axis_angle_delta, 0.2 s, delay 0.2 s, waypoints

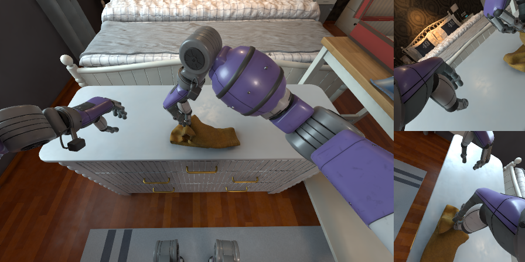R 487 33 275, -9 -30 -95, 26 91 -31, 0, tips 15 42 125, 22 53 126, 2 50 125, -13 47 122. L 496 253 258, 24 -9 -97, -91 32 -26, 31, tips 15 -24 124, 21 -70 125, 4 -70 125, -12 -71 122. Base. Head 0 56. Camera 197 0 651, 56 0 -83, 0 -100 0

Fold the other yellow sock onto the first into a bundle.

right position: 1.4 4.5 -4.8; rotation: -0.71 0.21 -0.67 3.5; thumb: 0.5 3.4 -1.8; index: -0.4 -2.2 -1.1; middle: 0.3 -1.1 -0.6; ring: 0.0 0.0 0.0
left position: -0.1 0.0 0.1; rotation: -0.94 -0.12 -0.31 0.1; gripper: 3.2; thumb: 0.0 0.0 0.0; index: 0.0 -0.1 0.0; middle: 0.0 -0.1 0.0; ring: 0.0 0.0 0.0
base: 0.0 0.0 0.0
